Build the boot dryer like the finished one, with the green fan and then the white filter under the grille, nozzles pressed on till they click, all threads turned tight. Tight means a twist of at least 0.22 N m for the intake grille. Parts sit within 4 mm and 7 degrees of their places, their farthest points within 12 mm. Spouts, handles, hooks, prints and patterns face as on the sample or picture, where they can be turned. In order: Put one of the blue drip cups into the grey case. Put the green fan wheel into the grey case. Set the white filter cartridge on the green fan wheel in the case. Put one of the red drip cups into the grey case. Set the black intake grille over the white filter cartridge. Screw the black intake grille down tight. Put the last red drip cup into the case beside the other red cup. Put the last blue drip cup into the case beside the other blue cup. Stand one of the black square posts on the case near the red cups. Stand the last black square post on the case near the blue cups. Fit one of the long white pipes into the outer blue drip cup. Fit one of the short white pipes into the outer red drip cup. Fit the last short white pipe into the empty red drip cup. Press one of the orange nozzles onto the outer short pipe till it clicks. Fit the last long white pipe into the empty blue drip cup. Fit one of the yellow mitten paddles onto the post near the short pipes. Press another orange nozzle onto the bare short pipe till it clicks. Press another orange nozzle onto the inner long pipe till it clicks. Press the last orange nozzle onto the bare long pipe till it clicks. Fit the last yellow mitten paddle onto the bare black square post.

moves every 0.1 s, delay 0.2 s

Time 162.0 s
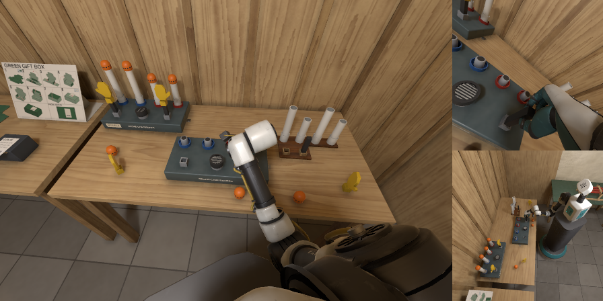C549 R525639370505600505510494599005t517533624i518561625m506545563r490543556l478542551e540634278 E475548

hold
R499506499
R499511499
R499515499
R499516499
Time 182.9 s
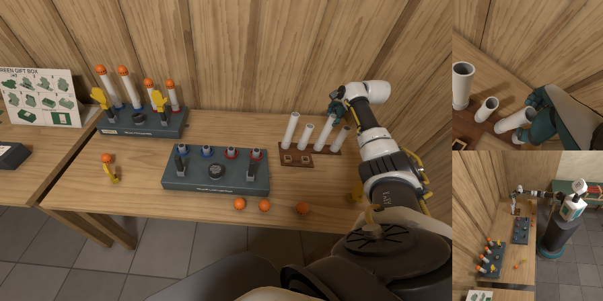C549 R612637410500600502508498600050t515514624i521579625m504579625r488580622l473582609e586592308 E475548

R499517498
R499508498
hold
hold
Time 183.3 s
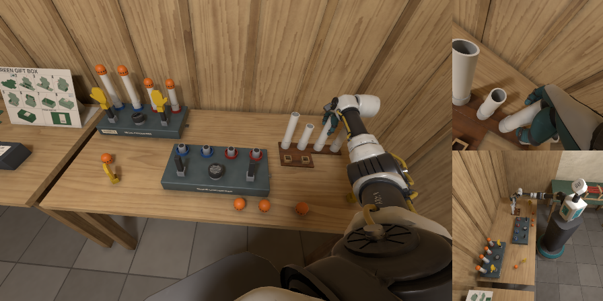C549 R613647410500600502508498600050t515514624i521579625m504579625r488580622l473582609e583594309 E475548

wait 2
Rt500505500i500495500m500495500r500495500l500494500
hold
Rt500505500i500495500m500495500r500495500l500494500
Rt500504500i500495500m500495500r500495500l500495500
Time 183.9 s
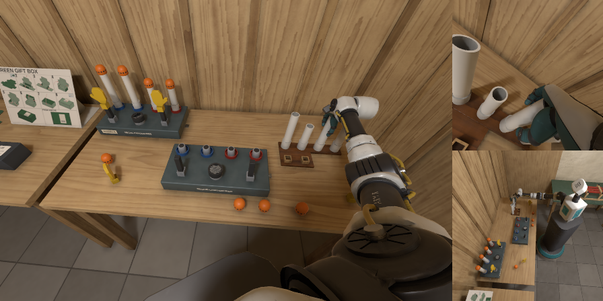C549 R612648410500600503508497600045t515516624i521577625m504577625r488577622l473579609e583594309 E475548

Rt500504500i500495500m500495500r500495500l500494500
Rt500504500i500495500m500495500r500495500l500495500
Rt500504500i500495500m500495500r500495500l500495500
Rt500505500i500495500m500495500r500495500l500495500
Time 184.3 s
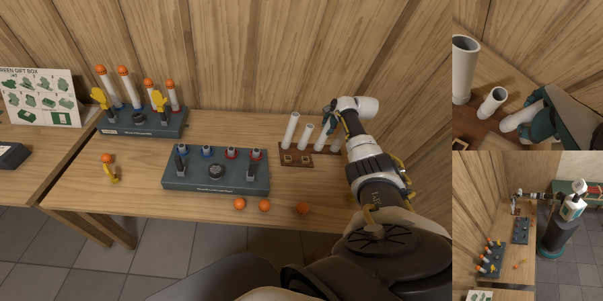C549 R612648410500600503508498600034t515521625i521570625m504571625r488571622l473571609e583594309 E475548

Rt499500500i500495500m500499500r500494500l500495500
Rt500506498i500497499m500499499
Rt501516496i500493498m500497499
Rt503526492i500490496m500494498
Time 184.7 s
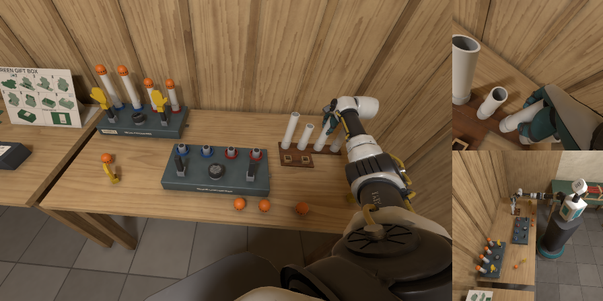C549 R612648410500600503508497600030t515522625i521566626m504568626r488565622l472565609e583594309 E475548

R498495498t503526492i499487496m500493498
R499483498i499486496m500491497r500498500l500499500
R499468498t502523493i499485496
R498451496500498500500
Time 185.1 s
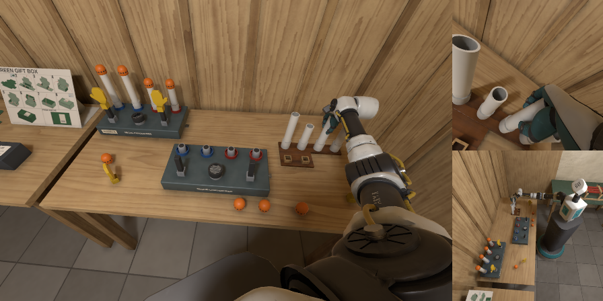C549 R612647410500600502508498600026t515527624i521567625m504569625r488563622l472565609e584594309 E475548

R495441494500497500500
R489435492500495500500
R481437490500494500500
R471441488500494500500
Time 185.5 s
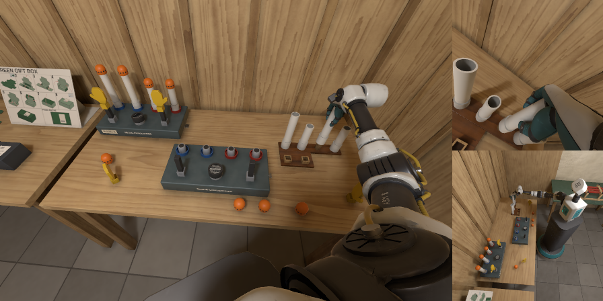C549 R611630410500600503506497600026t515526624i521567626m503568625r488561622l472564609e591588306 E475548

R463447485500494500500
R455454484500493500500
R450460483499493501500
R446466484499492501500
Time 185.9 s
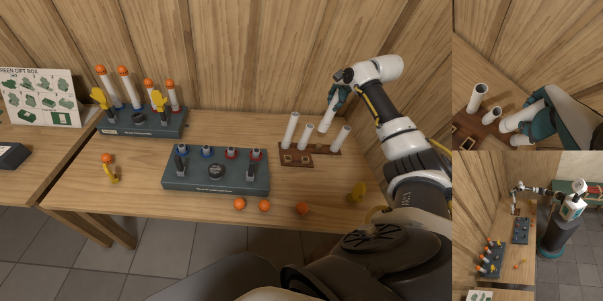C549 R601609406501600503498497600026t515526624i521567626m503568625r488561622l472564609e600580301 E475548

R443470484500492501500
R440476484500491500500
R439480485500491500500
R438484486500491501500
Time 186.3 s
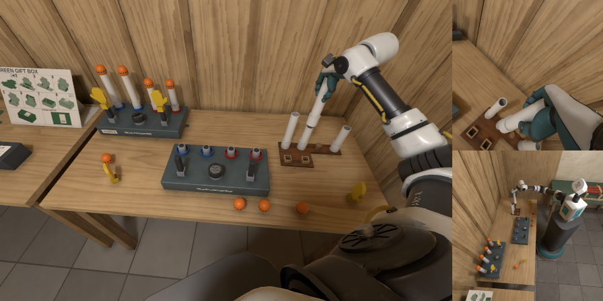C549 R580597400500600503488497599026t515526624i521567626m503568625r488561622l472564609e600580302 E475548

R437487487500491501500
R437490488499490500500
R436492489499489500500
R435495491500488500500
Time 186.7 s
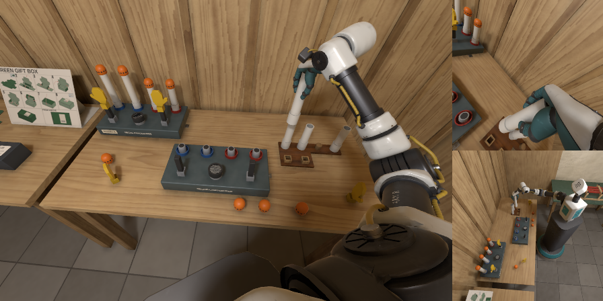C549 R558592395499600503476497597026t515526624i521567626m503568625r488561622l472564609e585592310 E475548

R435497492500488500500
R435499493500487500500
R436500494500487500500
R436503495500486500500
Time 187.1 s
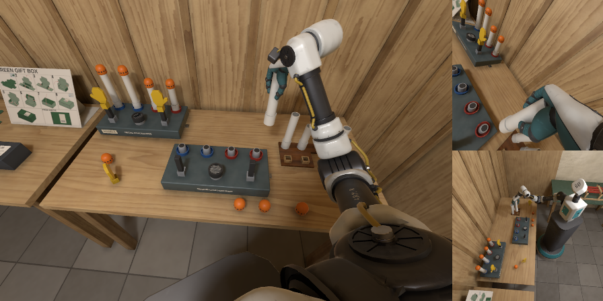C549 R534591391499600502462498592026t515526624i521567626m503568625r488561622l472564609e559601318 E475548

R436505497500486500500
R437506498500485500500
R437508499500485500500
R437510500500484500500
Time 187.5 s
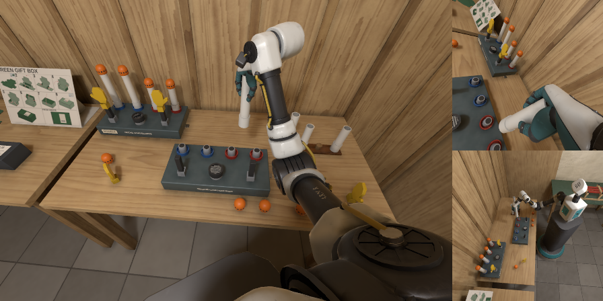C549 R510593390499600502446498584026t515526624i521567626m503568625r488561622l472564609e534604319 E475548

R437512500500484500500
R438515501501484500500
R439517501501483500500
R440521501501483500500t501523493m501490496
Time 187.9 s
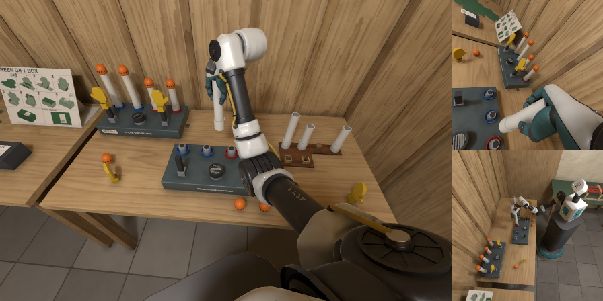C549 R486597391499600501429498571026t515526624i521567626m503568625r488561622l472564609e515601317 E475548

R442523501500483500500
R446528501500483501500
R452531501500484501500
R464532500501486501500
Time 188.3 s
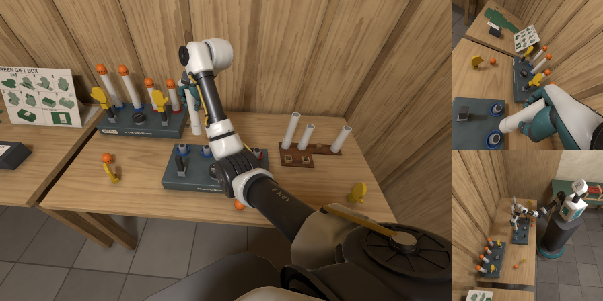C549 R464606392499600501415499553026t515526624i521567625m504568625r488561622l472564609e504596315 E475548

R476528499501489500500
R487522499501492500500
R495514499500495500500
R499507499
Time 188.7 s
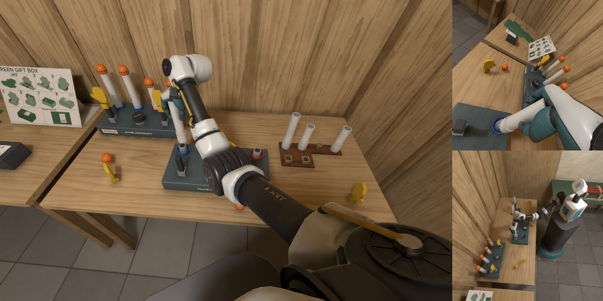C549 R451618392499600501407499537026t515526624i521566625m504568625r488561622l472564609e500594314 E475548

R500503499500499501500
hold
hold
hold
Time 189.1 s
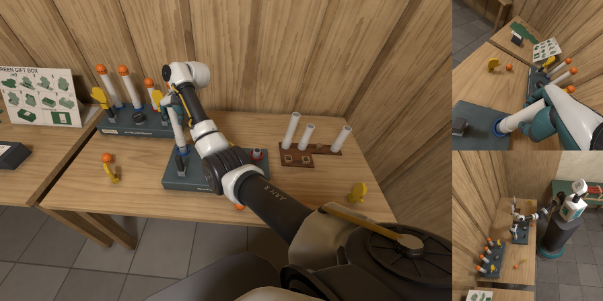C549 R451622392498600500406498534026t515526624i521566625m504568625r488561622l472564609e501594314 E475548

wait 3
R500498499
hold
R500498499
hold
hold
R500502498
R500506498
R500509498
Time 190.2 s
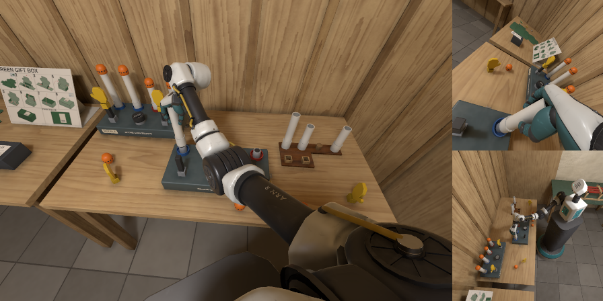C549 R451622393498600500406498534026t515526624i521566625m504568625r488561622l472564609e501594314 E475548

R499507498
R499506498
R499505498
R500504499
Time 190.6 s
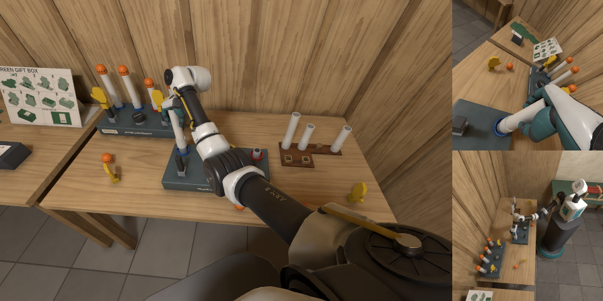C549 R451625392498600500406498534026t515526624i521566625m504568625r488561622l472564609e501595314 E475548

hold
hold
hold
R500508498
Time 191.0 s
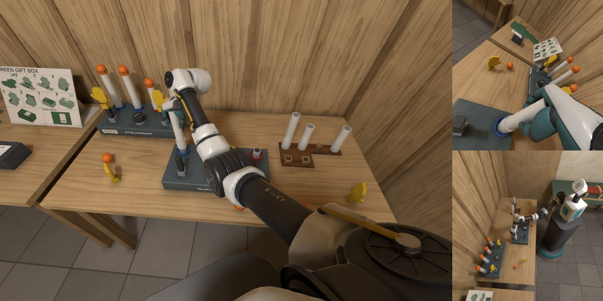C549 R451626393498600501406497534026t515526624i521566625m504568625r488561622l472564609e501595314 E475548

R501514498
R502520497500500499500
R502522497
R501525497
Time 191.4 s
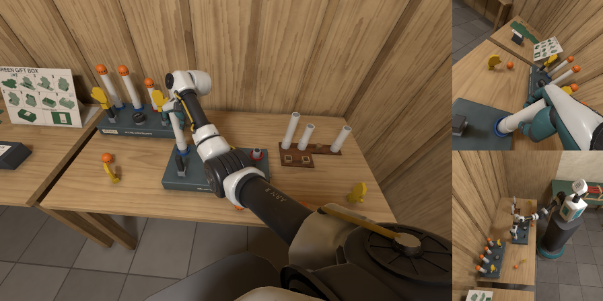C549 R451629393497600501406497534026t515526624i521566625m504568625r488561622l472564609e501596314 E475548

R501524498
R501519498
hold
hold
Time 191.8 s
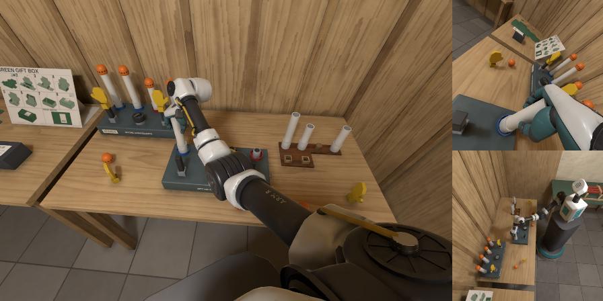C549 R451635393498600502406497534026t515526624i521566625m504568625r488561622l472564609e502597313 E475548

R501505497t502518496i499489497m501493498
R501501498t501506499i500496499m500498499
R501499498t500499500i500501500m500501500r500501500l500501500
R500496498t500497500i500503500m500503500r500504500l500504500
R500488498t500495500i500505500m500505500r500506500l500506500
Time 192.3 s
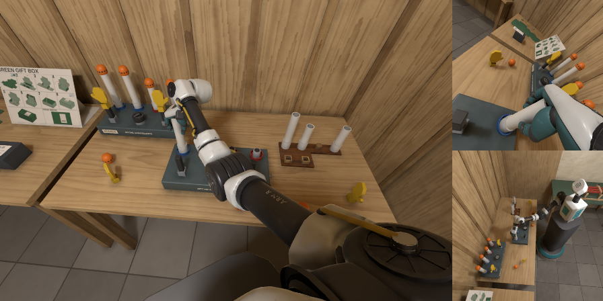C549 R451634393498600501406498534027t515525624i521567625m504569625r488561622l472564609e502597313 E475548

R500477498t500489500i500512500m500511500r500512500l500514500
R500463498t500492500i500509500m500508500r500513500l500513500
R500457497m500504500r500511500l500510500
R499454498t500499500
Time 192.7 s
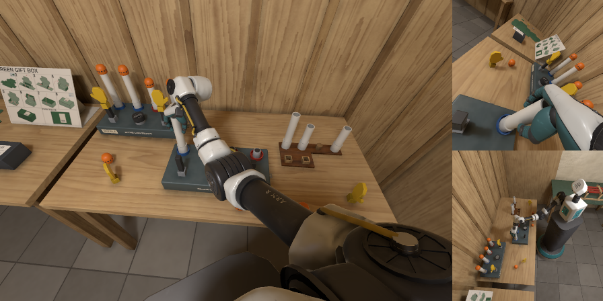C549 R451629392498600501406498534044t515517624i521576626m504577625r488570622l472574609e501596313 E475548

R499458498
R499463499
R500470499
R500481499
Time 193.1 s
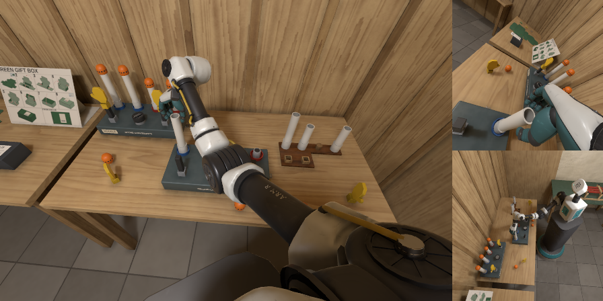C549 R451614392498600501406498534049t515515624i521579626m504579625r488579622l472581609e500591316 E475548

R500492498
hold
hold
hold
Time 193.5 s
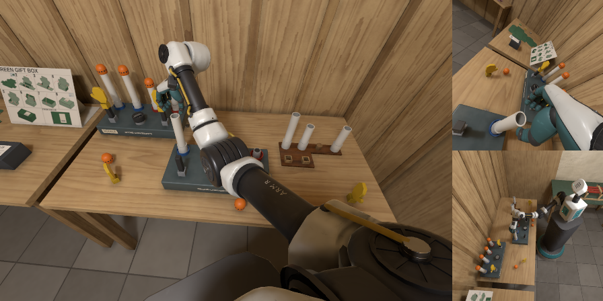C549 R451608392498600501406498534049t515515624i521579626m504579625r488579622l472581609e500589317 E475548

hold
B496497505
B488491514
B478483525
B470477533
B464473539
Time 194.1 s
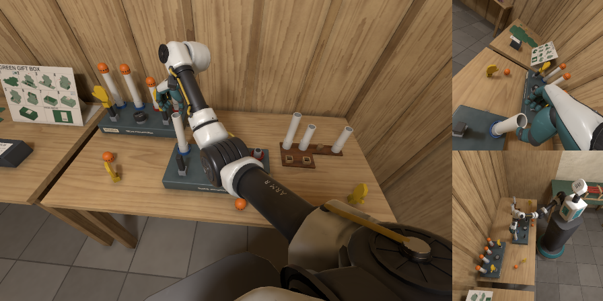C549 R452609392499600500406499534049t515515624i521579626m504579625r488579622l472581609e502589315 E475548

B461470543
B460469545
B462470544
B465473539
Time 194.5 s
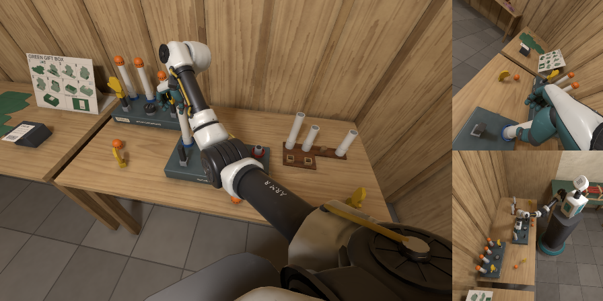C549 R452608392498600501406498534049t515515624i521579626m504579625r488579622l472581609e501589316 E475548

B471477533
B479484524
B488491514
hold
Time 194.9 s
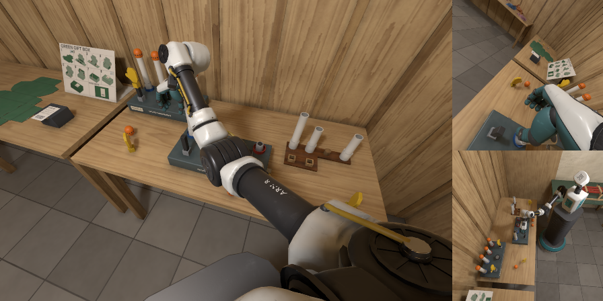C548 R451608393498600501406498534049t515515624i521579626m504579625r488579622l472581609e498588317 E475548

hold
hold
hold
hold
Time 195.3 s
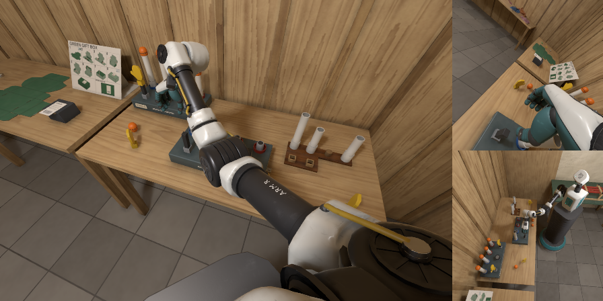C549 R451608392498600501406498534049t515515624i521579626m504579625r488579622l472581609e499588317 E475548

hold
hold
hold
hold
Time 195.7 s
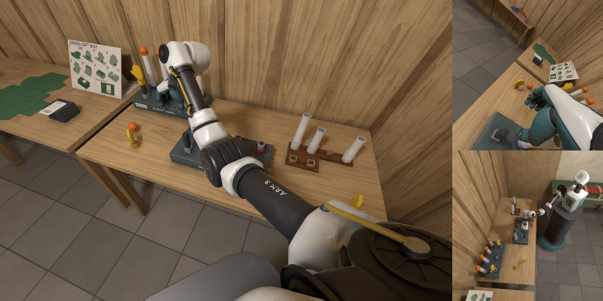C549 R452608392498600501406498534049t515515624i521579626m504579625r488579622l472581609e499589317 E475548

hold
hold
R514500498500506500500m500501500r500501500l500501500
R529503498500512500500
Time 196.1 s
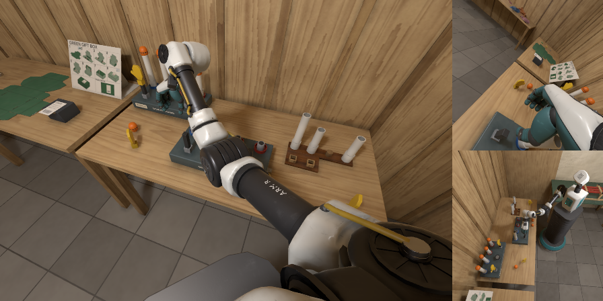C549 R451608392498600501406498534049t515515624i521579626m504579625r488579622l472581609e500589317 E475548

R544506499500518500500
R550506499500520500500
R553506499500522500500
R554506498500522500500
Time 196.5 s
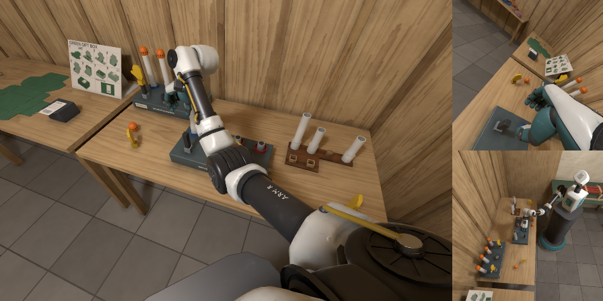C549 R463610392498600501413498549049t515515624i521579626m504580625r488579622l472582609e507599314 E475548

R554507498500522500500
R554507498500522499500
R555507499500522499500
R556506499500522499500
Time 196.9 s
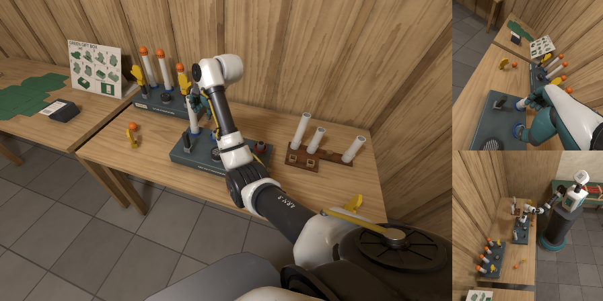C549 R483613392498600502430497571049t515515624i521579626m504580625r488579622l472582609e518609311 E475548

R557506499500522500500
R557506499500522500500
R559507499500522500500
R560507499500522500500
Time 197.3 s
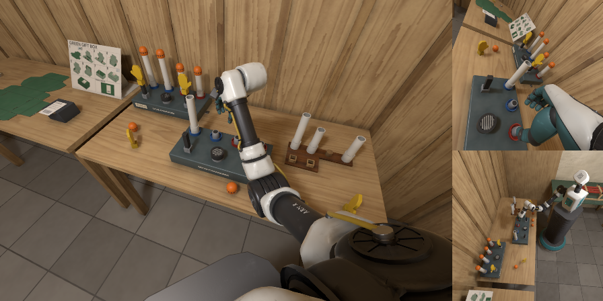C549 R504616393499600502454498589049t515515624i521579626m504580625r488579622l472582609e534615308 E475548

R561507499500521500500
R562507499500521500500
R562507499500521499500
R562506498500521499500
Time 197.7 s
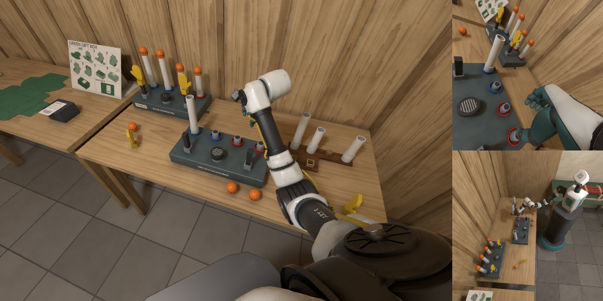C549 R527619393499600502480498598049t515515624i521579626m504580625r488579622l472582609e555617305 E475548

R562506498500520500500
R563507499500520500500
R563507499500519500500
R563507499500519500500
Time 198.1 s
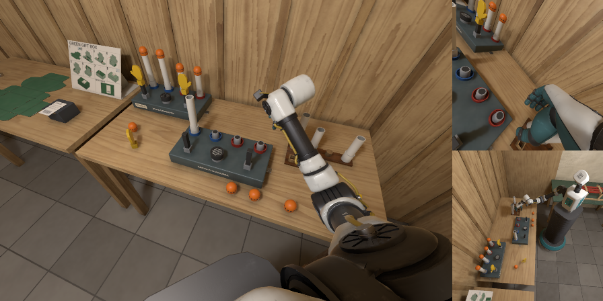C549 R551622393500600502507498600049t515515624i521579626m504580625r488579622l472582609e577611300 E475548

R562507499500517500500
R562508499500517500500
R563508499500517499500
R563507499500517499500
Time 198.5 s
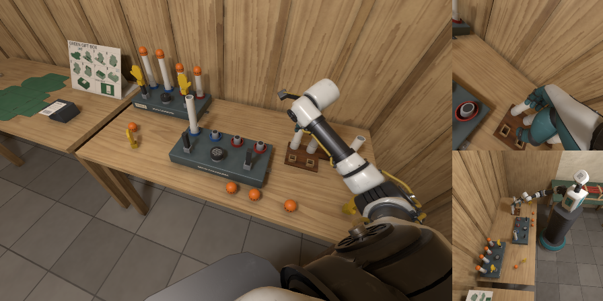C549 R575626393500600502531498595049t515515624i521579626m504580625r488579622l472582609e595598294 E475548

R562507500500516499500
R562508500500515500500
R562509499500515500500
R562509499501514500500
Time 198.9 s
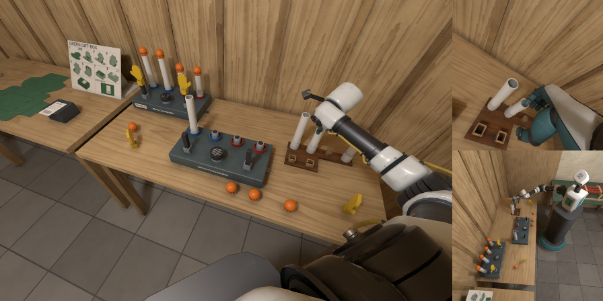C549 R599629393501600502550498586049t515515624i521579626m504580625r488579622l472582609e605585291 E475548

R562510499501514499500
R561510499500514499500
R554510498500513499500
R545510498500511499500
